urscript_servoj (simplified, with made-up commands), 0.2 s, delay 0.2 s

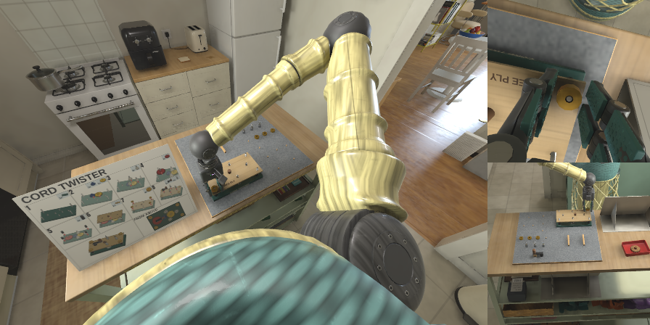R joints 118 48 47 138 -93 -63 -88, 492 -177 990, 0 0 -100, 16 99 0, 36. Torso joints 749. Base. Head -36 50. Camera 113 -46 1594, 52 -38 -76, -59 -81 0
servoj([2.0525, 0.8457, 0.8253, 2.4009, -1.6235, -1.0962, -1.5317])
rq_move(173)
set_torso([0.749])
set_base([0.000, 0.000, 0.0000])
set_head([-0.6290, 0.8679])

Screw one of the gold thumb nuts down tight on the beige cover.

servoj([2.0666, 0.8357, 0.8108, 2.4014, -1.6208, -1.0822, -2.3373])
set_base([0.000, 0.000, -0.0004])
